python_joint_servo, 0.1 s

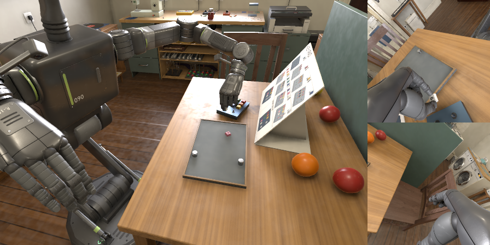R joints 104 73 -56 127 -96 98 -128, 410 -293 289, 0 0 -100, 100 0 0, 96, tips 15 -12 123, 21 106 124, 4 106 125, -13 107 122, -28 104 102. L joints 102 70 -104 86 130 -73 -85, 459 356 67, 0 0 -100, 4 100 0, 4, tips 15 -33 124, 16 -59 125, 7 -44 71, -10 -41 63, -22 -40 57. Torso joints 189. Camera 704 -387 560, -42 68 -60, 87 50 -4
right.servo_j([1.807, 1.266, -0.977, 2.220, -1.668, 1.708, -2.243])
right.gripper.move(0.096)
right.move_thumb(0.015, -0.012, 0.123)
right.move_index(0.021, 0.106, 0.124)
right.move_middle(0.004, 0.106, 0.125)
right.move_ring(-0.013, 0.107, 0.122)
right.move_little(-0.028, 0.104, 0.102)
left.servo_j([1.788, 1.220, -1.808, 1.509, 2.261, -1.281, -1.489])
left.gripper.move(0.004)
left.move_thumb(0.015, -0.033, 0.124)
left.move_index(0.016, -0.059, 0.125)
left.move_middle(0.007, -0.044, 0.071)
left.move_ring(-0.010, -0.041, 0.063)
left.move_little(-0.022, -0.040, 0.057)
torso.move(0.189)

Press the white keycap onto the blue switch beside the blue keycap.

right.servo_j([1.806, 1.267, -0.978, 2.220, -1.669, 1.708, -2.243])
left.servo_j([1.775, 1.264, -1.803, 1.369, 2.276, -1.428, -1.680])
left.gripper.move(0.000)
left.move_thumb(0.015, -0.035, 0.124)
left.move_index(0.016, -0.057, 0.125)
left.move_ring(-0.010, -0.040, 0.063)
left.move_little(-0.021, -0.039, 0.058)
